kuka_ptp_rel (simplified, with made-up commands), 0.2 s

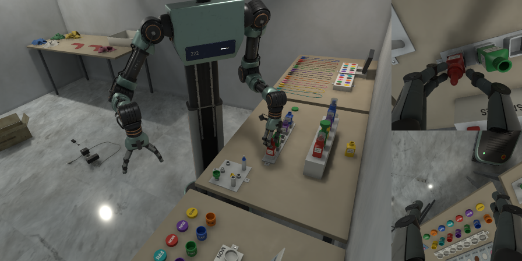R joints 0 37 109 39 -105 -90, 410 -387 222, 0 0 -100, -21 98 0, 126, tips 0 -75 146, 12 74 147, -12 74 147. L joints -21 0 115 2 -92 -63, 307 233 96, 3 -3 -100, -45 89 -4, 34, tips 0 26 145, 12 -25 147, -12 -25 147. Torso joints 901. Base. Camera 1266 -302 897, -82 14 -55, 23 97 -9

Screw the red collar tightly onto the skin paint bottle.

R: PTP_REL {A1 -0.04, A2 0.05, A3 0.05, A4 0.04, A5 0.02, A6 0.04}
L: PTP_REL {A1 -0.79, A2 -0.71, A3 0.56, A4 -1.16, A5 0.93, A6 21.90}
L: GRIP(34.1)
